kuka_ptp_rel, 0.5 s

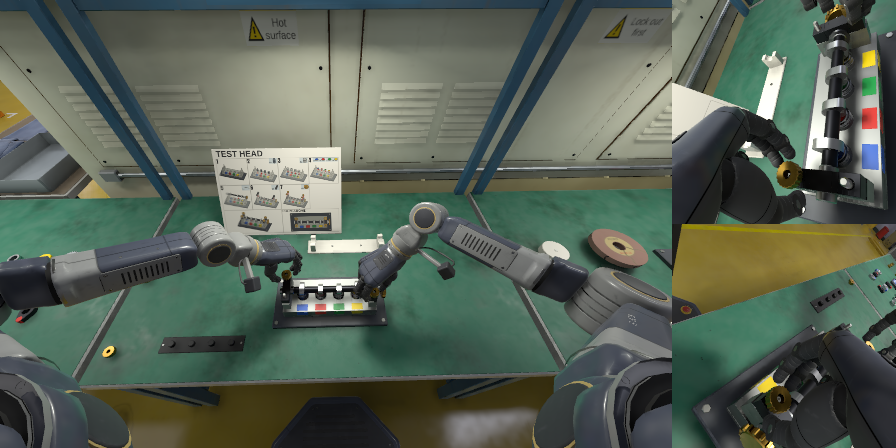R joints 47 65 -95 89 101 -74 -77, 395 -106 123, 0 0 -100, -42 91 0, 32, tips 15 23 124, 23 70 125, 6 70 125, -10 40 66, -21 39 60. L joints 55 81 -114 102 79 -33 -6, 448 127 122, 0 0 -100, -56 83 1, 32, tips 15 -24 124, 24 -70 126, 6 -70 125, -10 -40 66, -22 -39 59. Torso joints 652. Base. Camera 112 -2 711, 66 -1 -75, -2 -100 0

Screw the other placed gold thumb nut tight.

R: PTP_REL {A1 -17.16, A2 4.72, A3 0.45, A4 -14.01, A5 4.58, A6 -19.42, A7 -33.25}
R: GRIP(31.2)
L: PTP_REL {A1 -0.10, A2 -19.95, A3 7.40, A4 9.75, A5 -49.02, A6 -33.19, A7 58.89}
L: GRIP(31.9)
